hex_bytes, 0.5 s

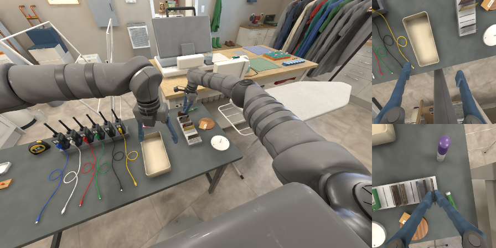R -8 557 656, -23 97 -5, -33 -3 94, 0. L -109 395 300, 0 100 0, 100 0 -6, 124. Camera 628, 0 72 69, 100 0 0

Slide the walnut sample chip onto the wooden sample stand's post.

7E276A6E47ADA8DB43FFF800800800800800800000
